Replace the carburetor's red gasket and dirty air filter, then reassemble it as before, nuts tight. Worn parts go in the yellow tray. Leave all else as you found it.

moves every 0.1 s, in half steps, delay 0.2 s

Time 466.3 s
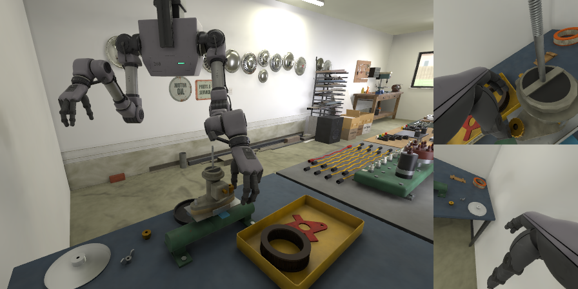C517 R368534450500600500490500400096t515488623i526606624m505606625r489540566l473538559e387541528 L515578386484598493453499588068t499498622i524416625m505416625r489460566l473463559e503533491

L470498521t526483500
L476494520496490504500
L477484510500484502500t522497501
L474478503502478500500t520503501
L468478501504470496500t519508502
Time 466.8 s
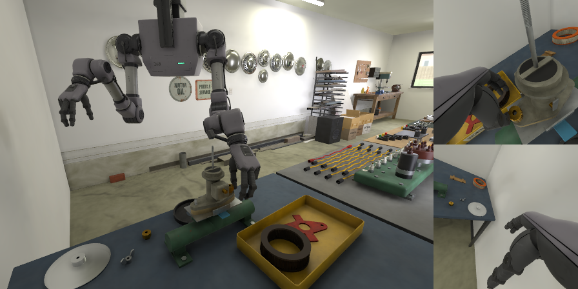C517 R368534450500600500490500400096t515488623i526606624m505606625r489540566l473538559e387541528 L515578391485598492452500588044t507475622i524416625m505416625r489460566l473463559e503536498

L465486508505464493500t519512502
L463492510505462493500t519515502
L477508510507464493500t511510500
L495516511507474493500t493507500
L499516506505484493500t489504500
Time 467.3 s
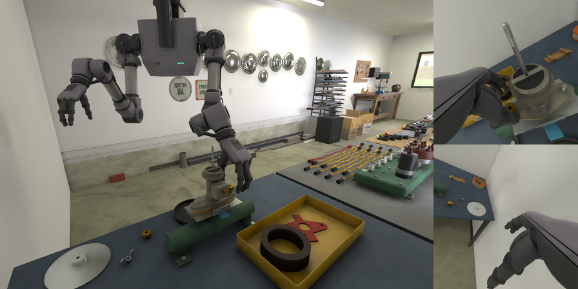C517 R366533450500600500490500401096t515488623i526606624m505606625r489540566l473538559e387541528 L510575394492599493432500574053t526484624i524416625m505416625r489460566l473463559e493535497

L496510502t489501500
L498504502500498500500
hold
L502500500
Lt500497500i500502500m500502500
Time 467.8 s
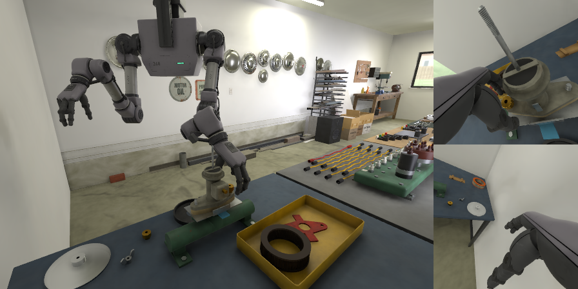C517 R367533450500600500490500400096t515488623i526606624m505606625r489540566l473538559e387541528 L509577396496600495423500564060t516491624i524416625m505416625r489460566l473463559e489534496

Lt500494500i500505500m500505500
hold
Lt500495500i500505500m500505500
Lt500496500i500505500m500505500
Li500505500m500505500
